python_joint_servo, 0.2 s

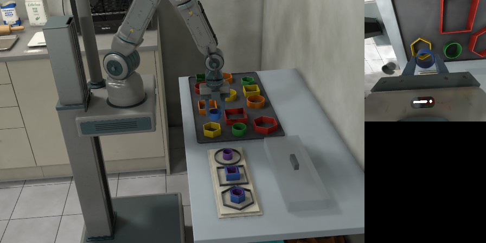R joints 24 24 10 134 -11 23 85, 403 -93 99, -1 0 -100, 100 0 -1, 46. Torso joints 551. Base. Camera 255 -1524 949, 1 85 -52, 100 -5 -6
arm.servo_j([0.411, 0.427, 0.166, 2.335, -0.184, 0.396, 1.481])
arm.gripper.move(0.046)
torso.move(0.551)
base.move(0.000, 0.000, 0.000)

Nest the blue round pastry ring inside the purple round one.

arm.servo_j([0.545, 0.463, 0.160, 2.257, -0.184, 0.436, 1.336])
arm.gripper.move(0.042)
